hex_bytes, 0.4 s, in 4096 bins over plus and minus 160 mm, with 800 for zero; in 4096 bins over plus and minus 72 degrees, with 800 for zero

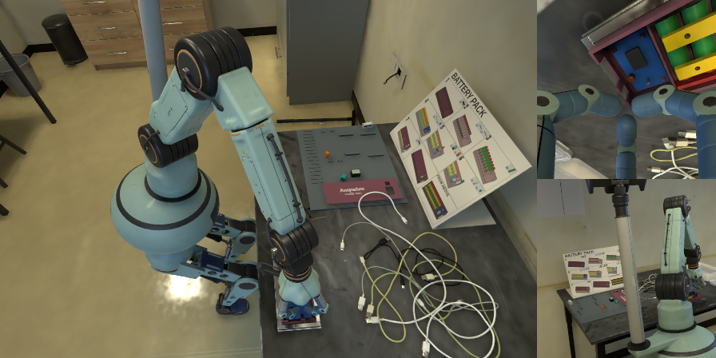R 43 808 266, 9 98 -20, 83 4 56, 11, tips 0 -14 132, 12 7 132, -12 7 132. Base. Camera 880, -4 77 64, 100 5 0

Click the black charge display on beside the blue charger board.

8018007FC800800800CDD80077C86888484687378385386F800800800
